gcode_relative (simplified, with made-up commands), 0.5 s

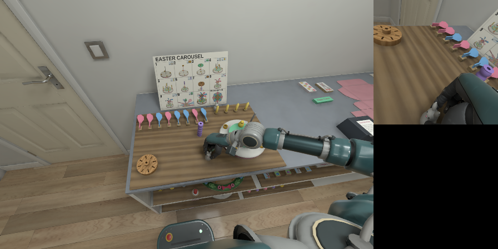R 390 -155 48, -18 22 -96, 79 61 -1, 7, tips 15 29 125, 16 59 126, 7 44 74, -10 40 66, -21 39 60. Base. Camera 127 -16 619, 61 -9 -78, -15 -99 0

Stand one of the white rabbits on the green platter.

G91 G1 X-0.6 Y-1.6 Z14.3 A0.0 B0.0 C0.0 S0.0
M100 (thumb) 0.4 7.1 -1.7
M100 (index) 1.5 -5.8 -1.1
M100 (middle) 0.1 0.1 -4.2
M100 (ring) 0.1 0.0 -4.2
M100 (little) 0.5 0.7 -4.6
